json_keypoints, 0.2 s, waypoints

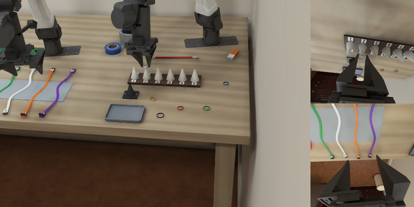R 396 -292 121, 6 2 -100, 1 100 2, 75. L 296 56 62, 22 -5 -97, 24 97 1, 21. Camera 1445 105 746, -80 -2 -59, 2 100 -6
{"right": {"points": [389.3, -294.2, 240.7, 395.8, -339.8, 120.2, 396.6, -244.8, 121.7]}, "left": {"points": [268.9, 61.5, 179.0, 300.5, 75.7, 62.3, 290.8, 35.8, 62.0]}}

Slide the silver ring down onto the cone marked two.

{"left": {"points": [270.6, 60.7, 153.9, 301.0, 74.4, 36.9, 291.3, 36.5, 36.5]}}
